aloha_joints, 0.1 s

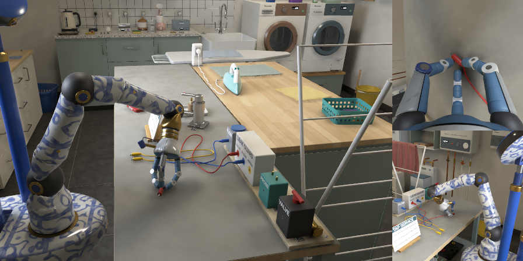R joints 18 21 39 103 -43 92 -40, 431 -59 25, -20 -62 -76, 22 72 -65, 20, tips 0 -18 146, 15 9 147, -15 9 147. Torso joints 333. Base. Camera 390 -1007 634, 14 90 -41, 99 -15 2
[0.323, 0.360, 0.679, 1.796, -0.752, 1.603, -0.701, 0.14, 0.000, -0.018, 0.146, 0.015, 0.009, 0.147, -0.015, 0.009, 0.147, 0.333, 0.000, 0.000, 0.000]

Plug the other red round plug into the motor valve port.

[0.330, 0.358, 0.676, 1.838, -0.762, 1.562, -0.695, 0.14, 0.000, -0.017, 0.146, 0.015, 0.009, 0.147, -0.016, 0.009, 0.146, 0.333, 0.000, 0.000, 0.000]
